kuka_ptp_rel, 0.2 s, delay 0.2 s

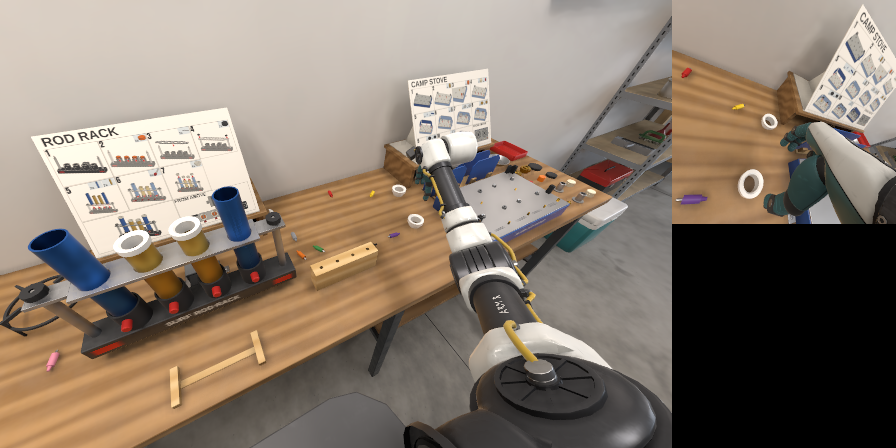R joints 42 44 65 26 -74 12, 546 -618 159, -1 0 -100, 86 -51 0, 72, tips 15 3 124, 24 90 126, 6 91 125, -10 41 66, -21 39 59. Torso joints 344. Base. Head -28 42. Camera 84 -45 649, 63 -35 -70, -47 -88 1

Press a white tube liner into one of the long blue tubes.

PTP_REL {A1 -0.84, A2 -0.43, A3 -1.03, A4 -0.07, A5 1.80, A6 -0.12}
GRIP(72.7)
